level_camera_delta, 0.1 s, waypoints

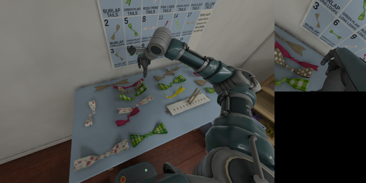R 27 332 450, -3 100 -1, -32 0 95, 45, tips 15 4 125, 15 85 120, 6 43 74, -10 40 67, -22 39 60. Base. Head -17 49. Camera 1408, 0 75 66, 100 0 0

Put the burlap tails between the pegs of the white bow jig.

R450535529503500496489t500508489i501489488m500501500r500500500l500500501 B500500500 E500502
